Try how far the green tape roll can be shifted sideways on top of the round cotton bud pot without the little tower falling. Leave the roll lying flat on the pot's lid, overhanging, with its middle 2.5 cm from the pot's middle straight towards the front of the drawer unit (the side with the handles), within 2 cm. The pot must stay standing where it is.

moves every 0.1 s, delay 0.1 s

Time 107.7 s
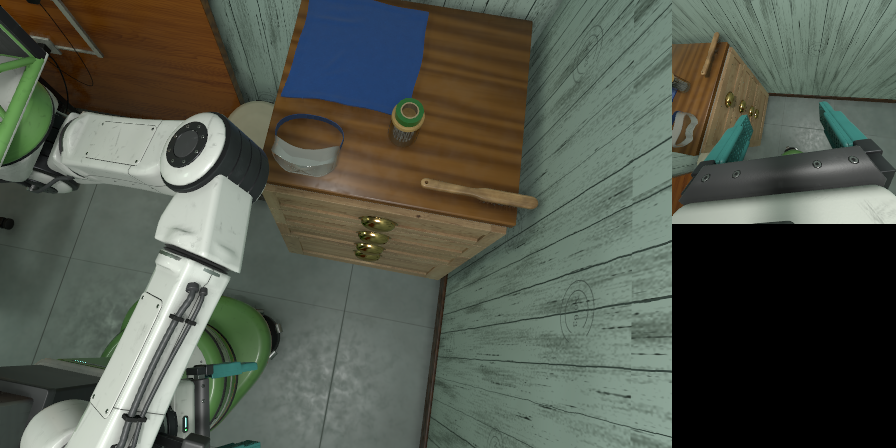C573 R468668232567574509508505400094e463615301

hold
R502501506
R505503516500499499500
R508505529500498499500
R511507539500497498500
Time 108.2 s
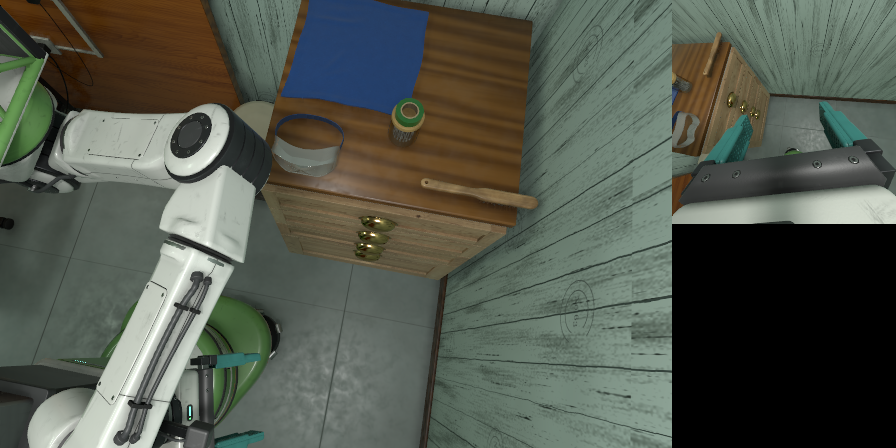C573 R470669238568573510509505401094e465616307

R514508547500496498500e506498542
R516509552500496498500e503497547
R516510554501496498500e502499550
R516511554501496498500e499502550
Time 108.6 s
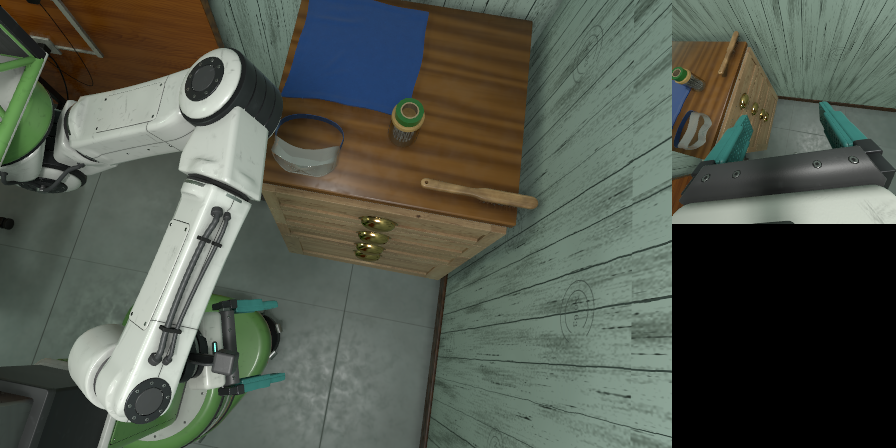C573 R476672257569571513514504401094e467615321

R516510553500496498500e496503551
R517510553500496498500e493503552
R517511554501495498500
R517511554501495498500
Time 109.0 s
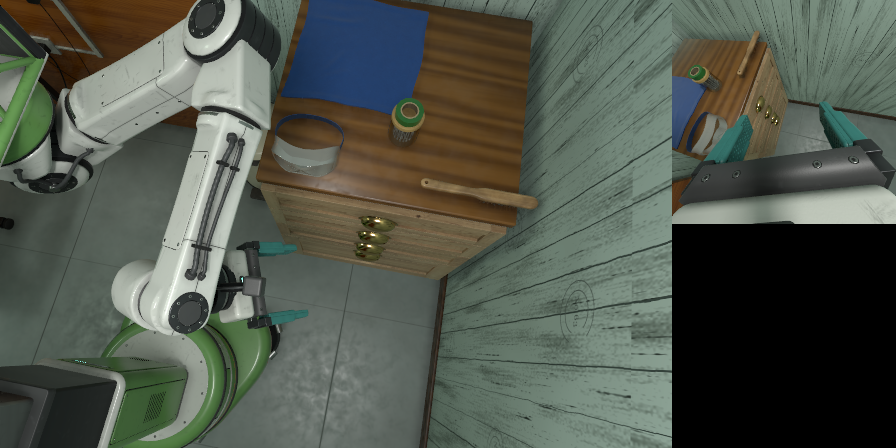C573 R483677280571569517520504402094e465616343

R517511553500496497500
R517511553500496497500
R518511553500496498500e475506549
R519511552500496498500e476518549
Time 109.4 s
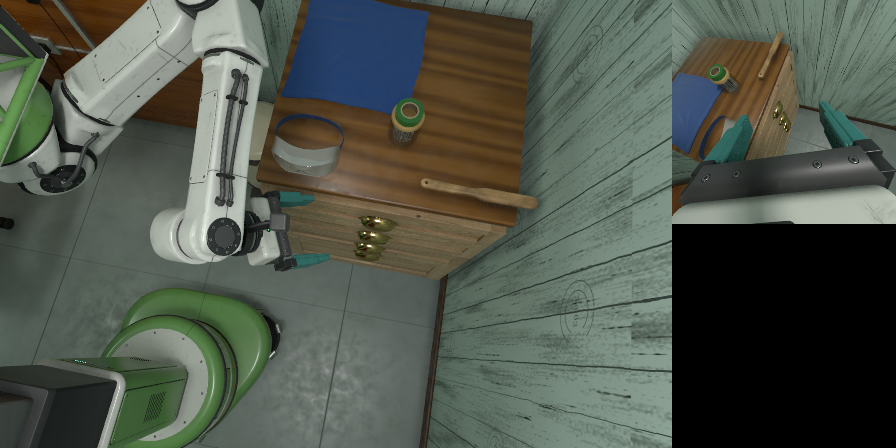C573 R491682303572566522526503404094e459619366

R519512552500496498500e475526550
R519513552500496498500e471522545
R519513552501496497500
R520513552501496497500
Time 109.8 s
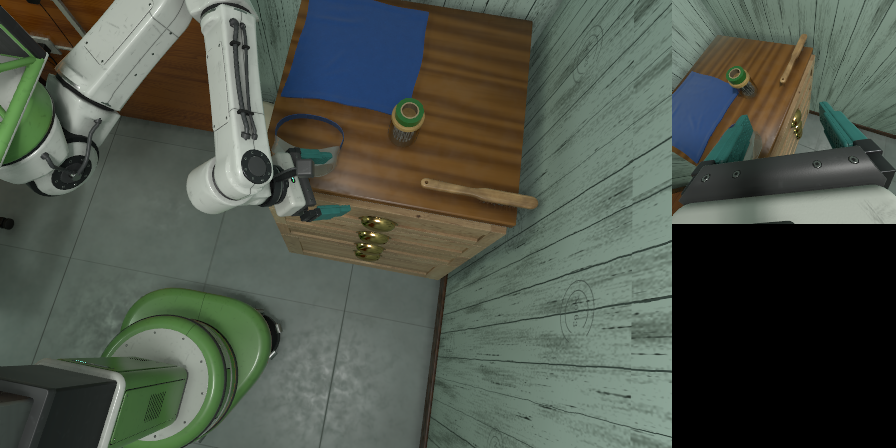C573 R499687325572564526532502405094e447627387

R521514551500496497500
R522515550500496498500
R523516549500496498500
R524517548500496497500
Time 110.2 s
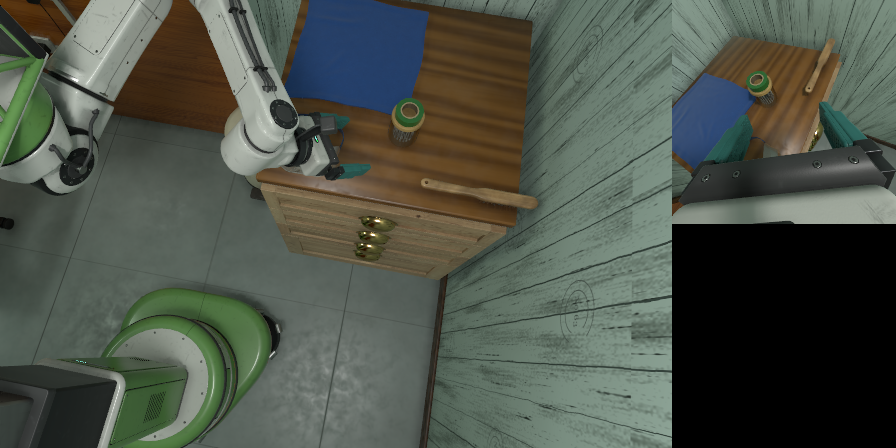C573 R509694347573561531538502407094e434634400

R525518544500496497500e485515513
R525518537500497498500e493514507
R523516528500497498500e498512504
R519514520e502511501
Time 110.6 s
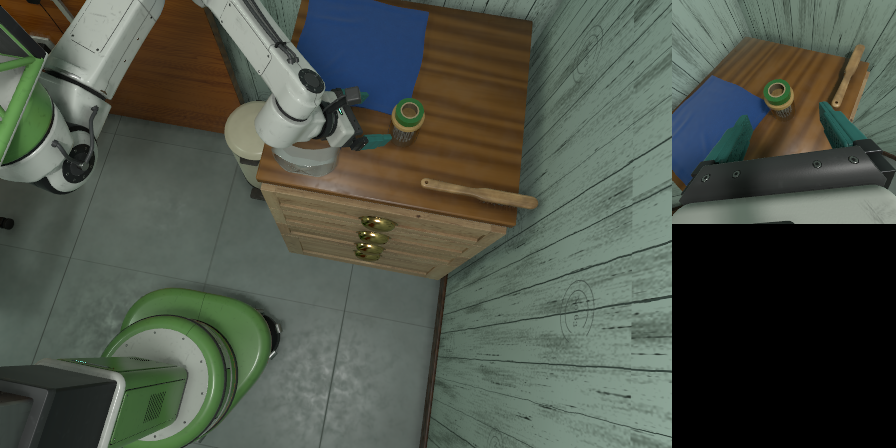C573 R520702366573558535543500410094e427642406

R513509510500499499500e503508500
R505504503e503505499
hold
hold
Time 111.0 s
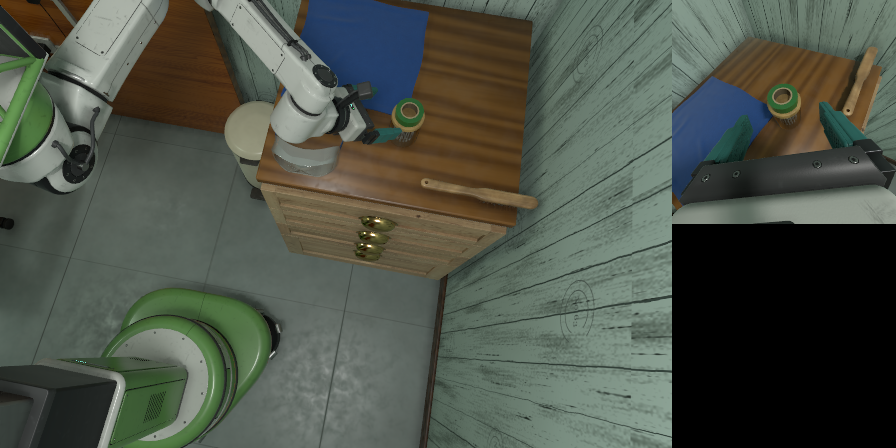C573 R524705369573558536544500410094e428644406

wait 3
R500499499
hold
hold
R502500501
R509504506
R517509511
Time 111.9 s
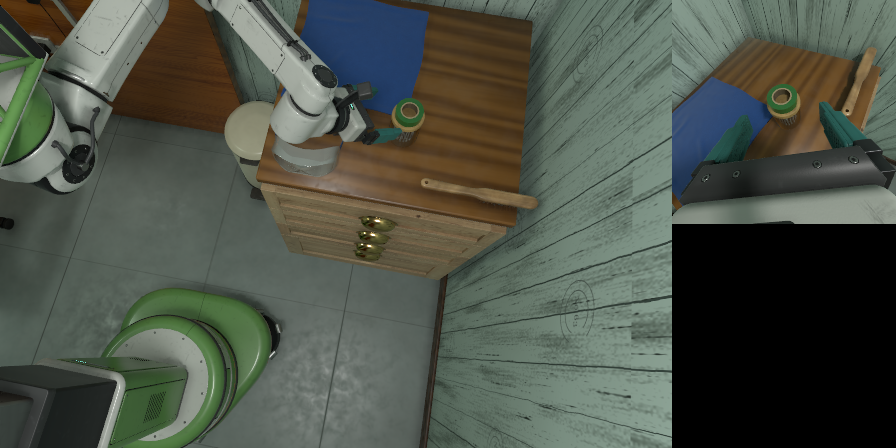C573 R524705369573558536544500410094e428644406

R524514515
R526517516
R524517515501499500500
R521514511
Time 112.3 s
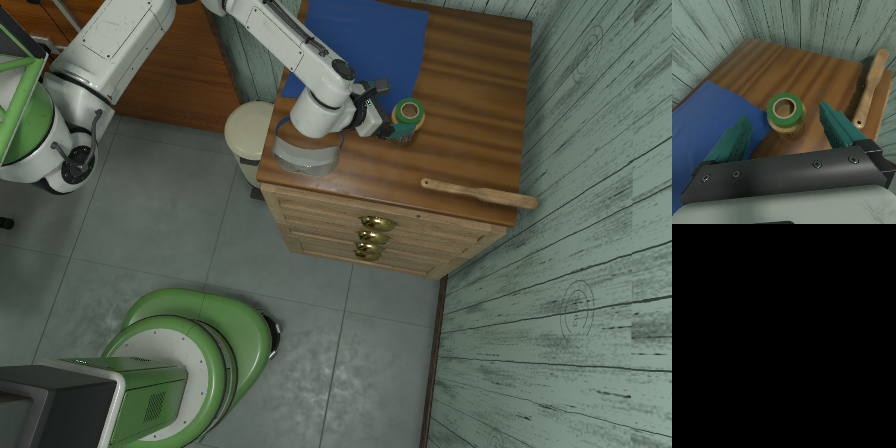C573 R533710375573558536544500410094e431648405

R515511508
R510507505
R505503502
hold
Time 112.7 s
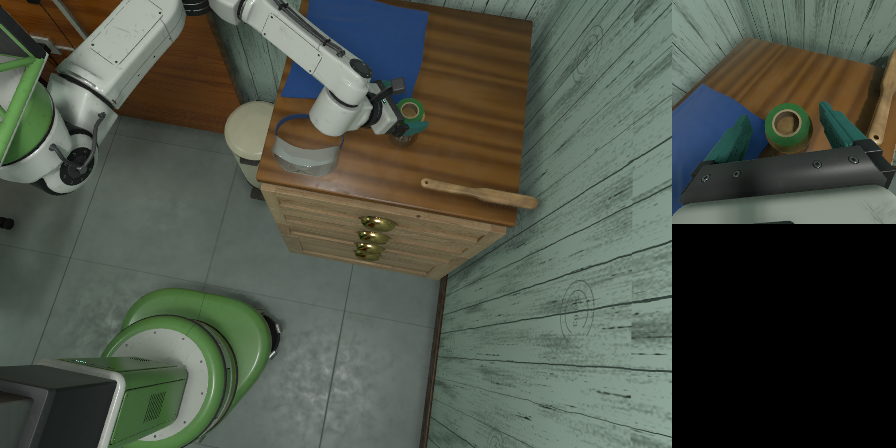C573 R540715379573558537545501411094e435653404

hold
hold
hold
R500500500500500500462
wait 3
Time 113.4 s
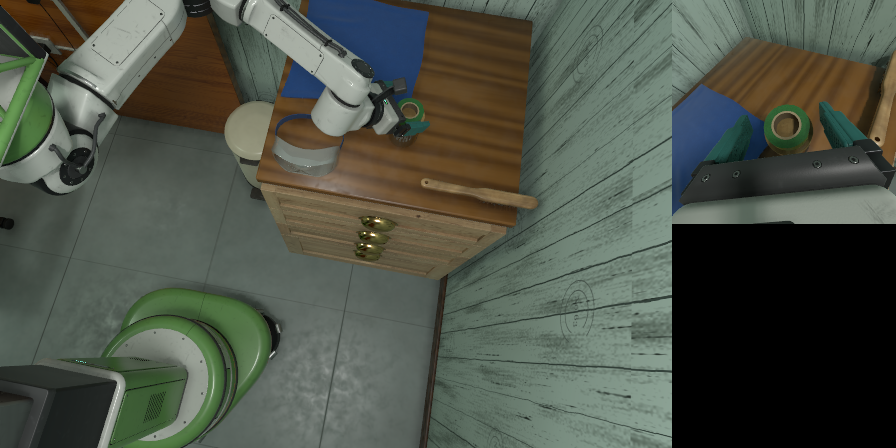C573 R541716379573558537545501410093e435653403

hold
hold
hold
hold
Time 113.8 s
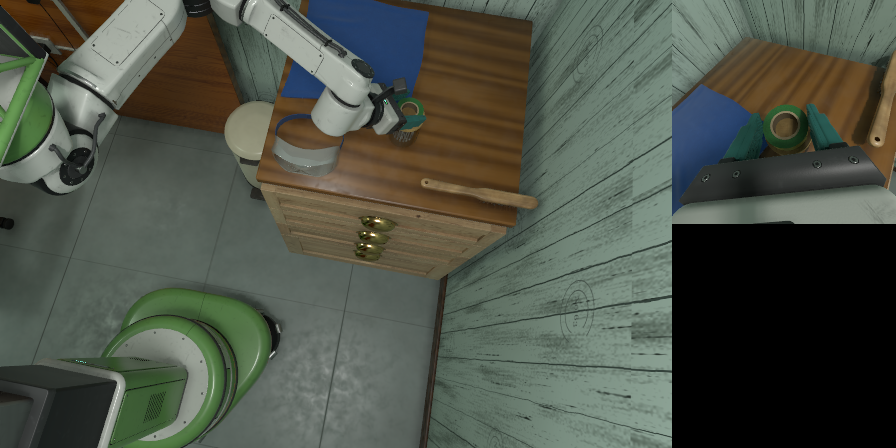C573 R541716379573558537545501410061e435653403

R500498500
R500496500500500500495
R500496500
hold
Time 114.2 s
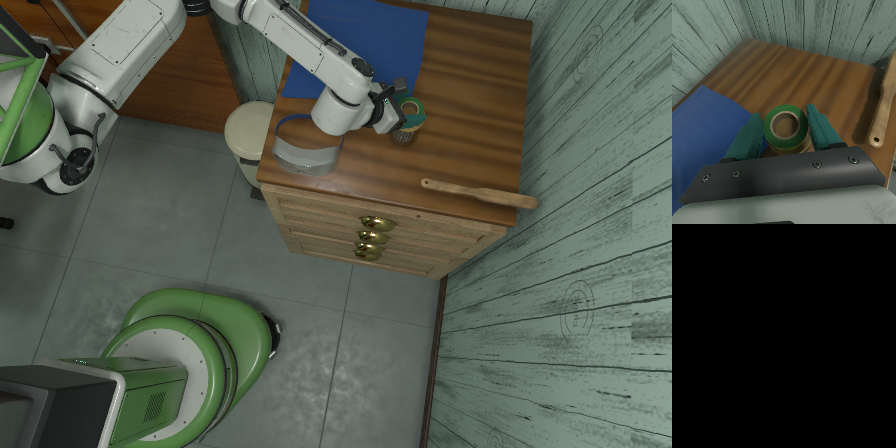C573 R541715379573558537545501410061e435652404

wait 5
R499500500
hold
hold
hold
R500499496
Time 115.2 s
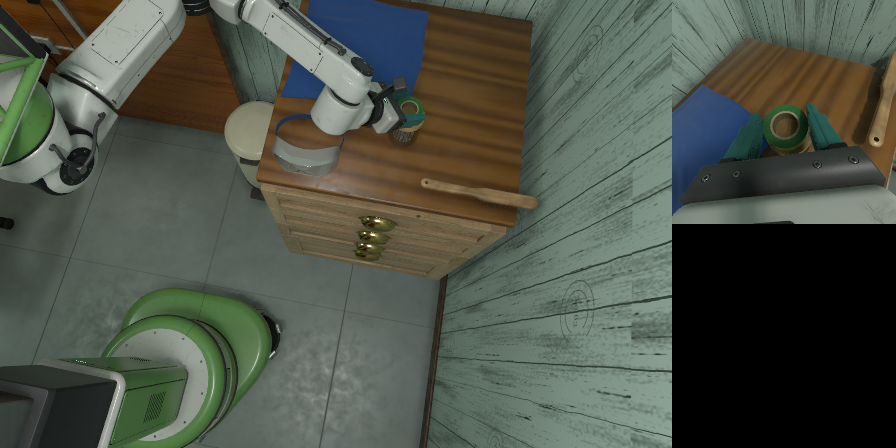C573 R541715379573558537545501410061e435652404

R499499492
R498500488
R498500487
R499500488
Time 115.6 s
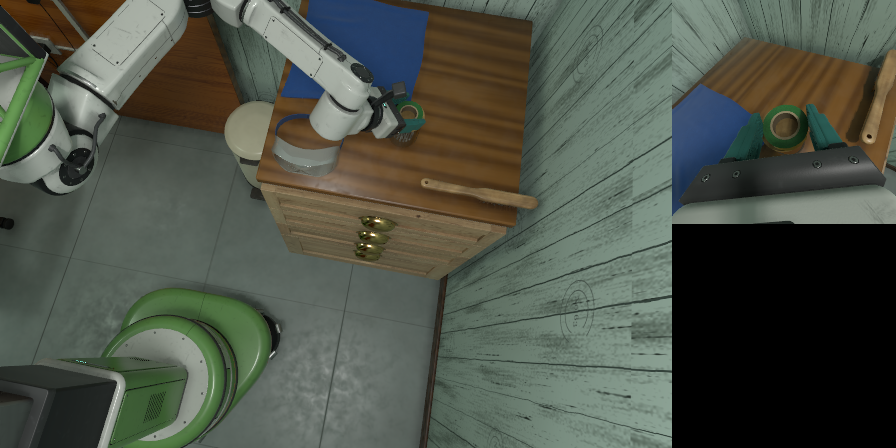C573 R540715375573558537545501410061e436653403

R499501492
R499502496
R500502498
R500501499
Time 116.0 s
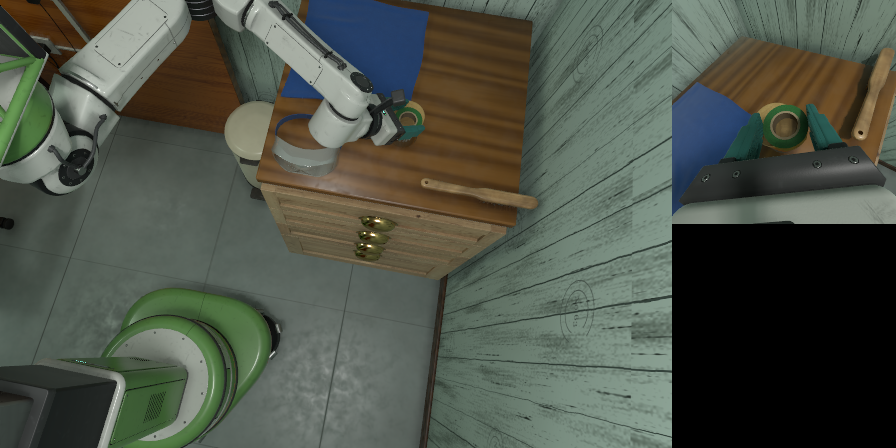C573 R540715372573558537545501410061e438653402

hold
hold
R500500500500500500533
hold
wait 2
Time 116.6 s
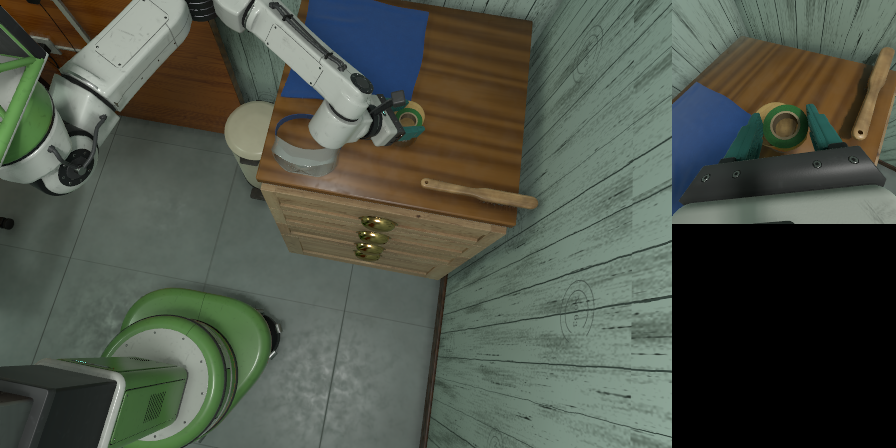C573 R540716372573558537545501410061e438653402

hold
hold
hold
hold
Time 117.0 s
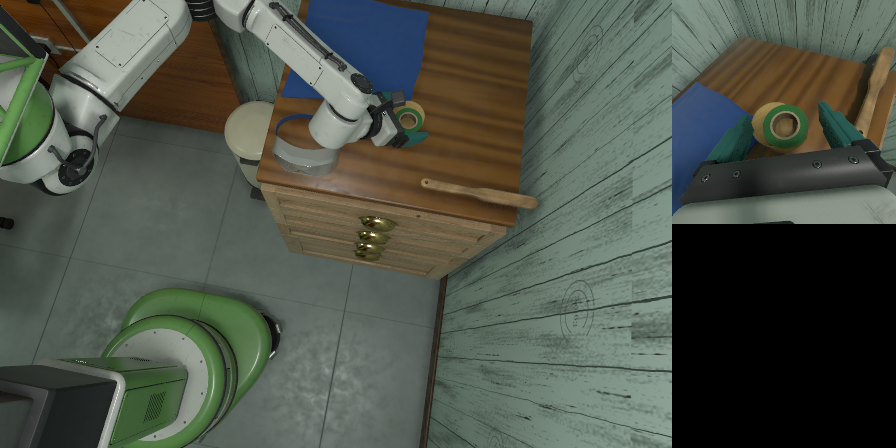C573 R540716372573558537545501410094e438653402

R497496499
R493489496
R487481493
R481475491
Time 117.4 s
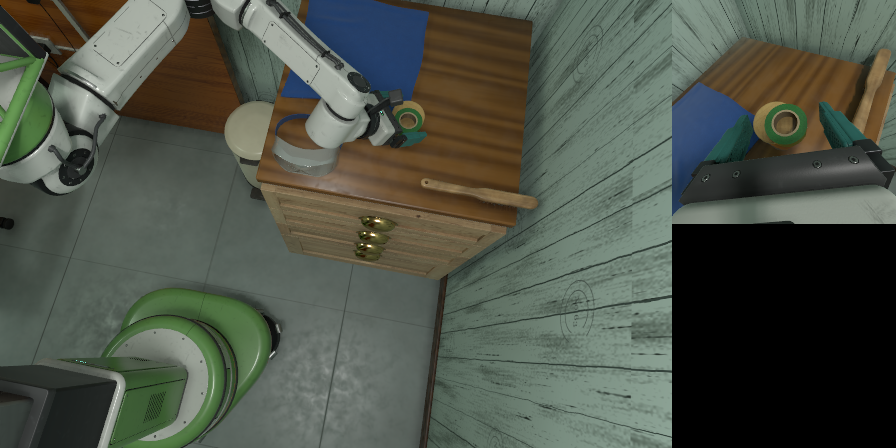C573 R538713371573558537545501410094e437652402

R475470488e488474504
R472465485
R473467485
R477474489
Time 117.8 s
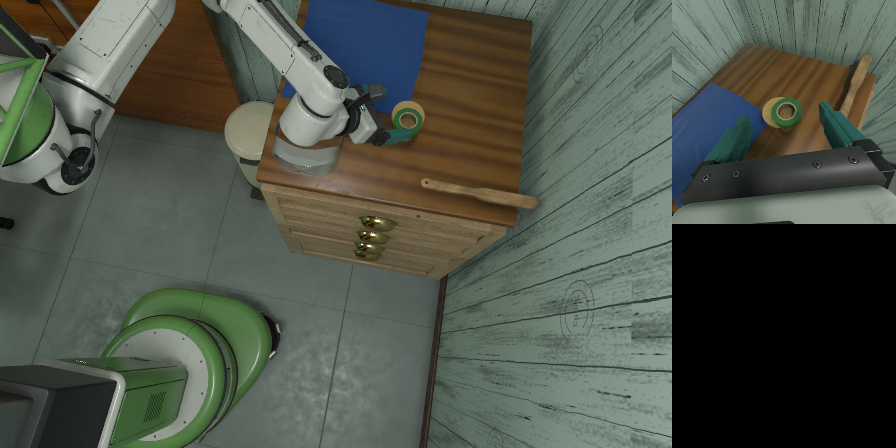C573 R526698365573558537544500410094e431640404

R484484493
R493493496
hold
hold
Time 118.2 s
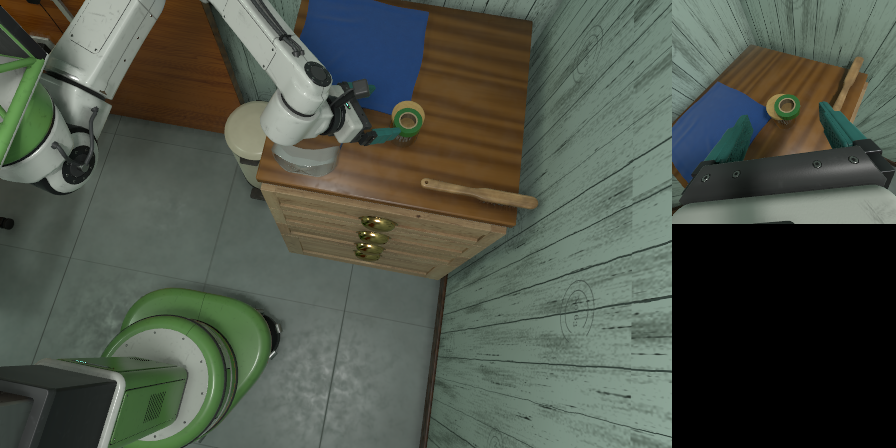C573 R521694363573558537545501410094e429637404

hold
hold
hold
hold
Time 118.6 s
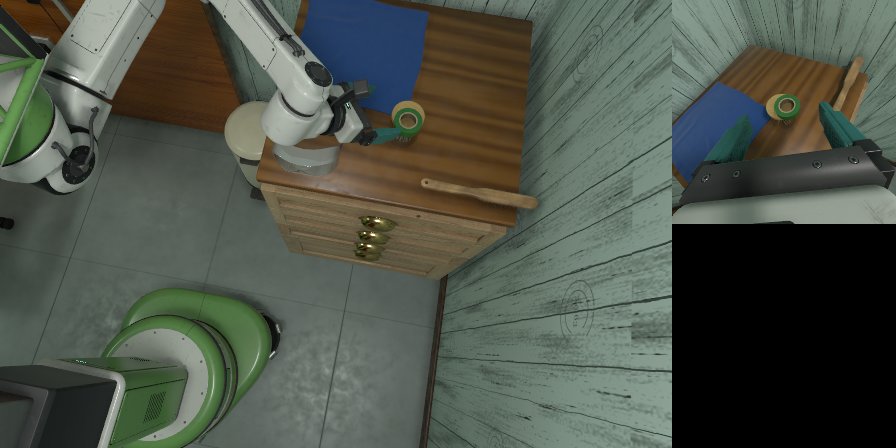C573 R521694363573558537545501410094e429637404

hold
hold
hold
hold
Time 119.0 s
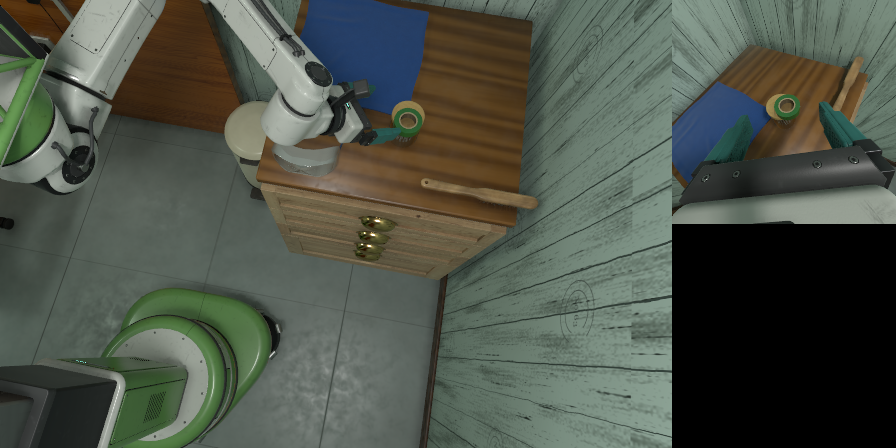C573 R521694363573558537545501410094e429637404

done
